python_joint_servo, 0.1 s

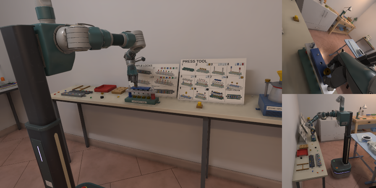R joints 85 25 -109 66 -81 105 7, 539 -179 130, 0 1 -100, -82 -57 0, 20, tips 15 23 124, 15 71 126, 7 43 74, -10 40 66, -22 40 59. Torso joints 774. Base. Camera -548 -750 457, 85 42 -31, 42 -91 -8
arm.servo_j([1.488, 0.428, -1.908, 1.155, -1.411, 1.839, 0.114])
arm.gripper.move(0.020)
arm.move_thumb(0.015, 0.023, 0.124)
arm.move_index(0.015, 0.071, 0.126)
arm.move_middle(0.007, 0.043, 0.074)
arm.move_ring(-0.010, 0.040, 0.066)
arm.move_little(-0.022, 0.040, 0.059)
torso.move(0.774)
base.move(0.000, 0.000, 0.000)

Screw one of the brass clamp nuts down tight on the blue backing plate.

arm.servo_j([1.547, 0.449, -1.992, 1.377, -1.640, 1.777, -0.191])
arm.move_thumb(0.016, 0.023, 0.124)
arm.move_middle(0.007, 0.044, 0.074)
